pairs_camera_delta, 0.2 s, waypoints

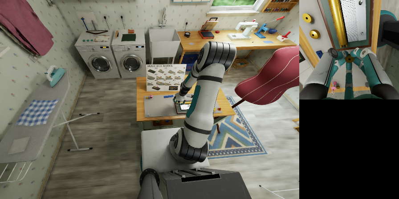R 278 30 979, -1 53 85, -86 43 -28, 19, tips 0 -17 146, 18 -5 146, 11 15 146, -11 14 146, -16 -5 146. Base. Camera 941, 1 -54 -84

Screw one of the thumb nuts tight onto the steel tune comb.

position x=+38 y=+24 z=-12 rotation rx=+0.3 ry=-8.2 rz=-13.0 grip=-15 thumb thumb_x=+0 thumb_y=+10 thumb_z=-5 index index_x=-15 index_y=+3 index_z=-9 middle middle_x=-9 middle_y=-11 middle_z=-8 ring ring_x=+10 ring_y=-11 ring_z=-8 little little_x=+13 little_y=+5 little_z=-8 | base forward=+0 left=+0 turn_left=+0.0
